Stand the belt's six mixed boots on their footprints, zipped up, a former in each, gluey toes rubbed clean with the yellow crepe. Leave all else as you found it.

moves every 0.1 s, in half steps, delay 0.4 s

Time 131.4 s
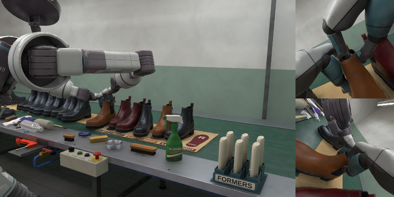C510 R430595722510589545428476565001t520552652i529570654m506576654e491518585 L427602744542583538458555428119t522515651i530372654m506369654e281541699

L508468512496498493500
L508474509496498493500t506496501
L505486506t505498500
R497512500
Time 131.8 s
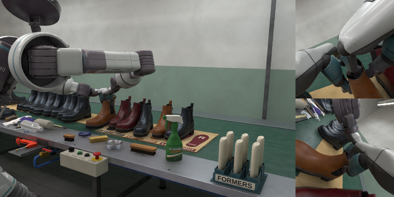C510 R430595722510589544428476565000t519552652i528570654m506575654e491518585 L428595746546582535461554426119t522511652i530372654m506369654e280538700

hold
hold
hold
Rt509527488m500491496
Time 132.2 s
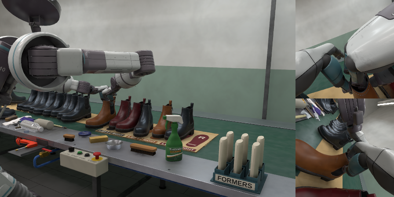C510 R430595722510589544428476565000t519552652i528570654m506575654e491518585 L429592748548581534462554425119t523511652i530372654m506369654e280538699

Lt504497500
hold
Lt504497501
Lt505498501
L503496500t504497501
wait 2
Lt503496501
hold
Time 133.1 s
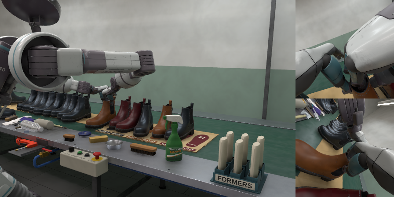C510 R430595722510589544428476565000t519552652i528570654m506575654e491518585 L429592748548581534462554425119t522512651i530372654m506369654e280538699

hold
hold
hold
hold
hold
hold
hold
hold
hold
hold
hold
hold
Rt510527488i501478490
hold
hold
hold
hold
hold
hold
hold
hold
hold
hold
hold
Lt504496501
hold
hold
hold
hold
hold
hold
Rt511527488m500491495
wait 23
Rt512526488i501477489m501491496
hold
hold
hold
hold
R499508501t510520492i504480492m500494497 L487500501t501489504i500502500m500502500
